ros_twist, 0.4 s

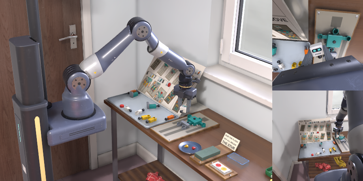R 598 -123 76, -1 1 -100, 38 -93 -1, 37. Base. Camera -629 -1614 1032, 48 77 -41, 85 -53 0

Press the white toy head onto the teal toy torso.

twist: {linear: {x: 0.162, y: -0.127, z: -0.010}, angular: {x: 0.00, y: 0.00, z: -0.77}}
gripper: {position: 0.027}
cmd_vel: {linear: {x: 0.000, y: 0.000}, angular: {z: 0.000}}
